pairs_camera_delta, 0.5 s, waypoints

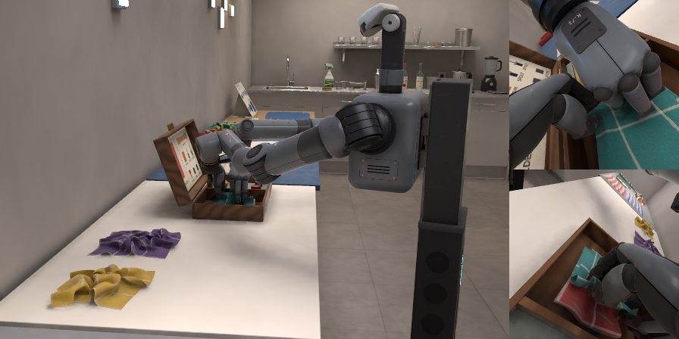R -42 98 2017, -2 98 21, -9 21 -97, 0, tips 16 42 122, 24 56 124, 6 56 124, -14 43 57. L -124 90 2025, 0 98 22, -9 22 -97, 0, tips 18 -41 121, 24 -58 124, 6 -57 123, -14 -43 57. Base. Camera 1415, 1 -98 -21

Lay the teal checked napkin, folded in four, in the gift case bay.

R: position x=+0 y=+0 z=+0 rotation rx=-0.2 ry=+0.0 rz=-0.5 grip=+28 thumb thumb_x=+1 thumb_y=-17 thumb_z=+2 index index_x=+1 index_y=+12 index_z=+1 middle middle_x=+0 middle_y=+13 middle_z=+0 ring ring_x=+0 ring_y=-2 ring_z=+9 | L: position x=+0 y=+0 z=+0 rotation rx=-0.2 ry=+0.4 rz=+0.4 grip=+28 thumb thumb_x=-1 thumb_y=+17 thumb_z=+2 index index_x=+1 index_y=-11 index_z=+1 middle middle_x=+0 middle_y=-12 middle_z=+1 ring ring_x=+0 ring_y=+3 ring_z=+10 | base forward=+0 left=+0 turn_left=-0.1
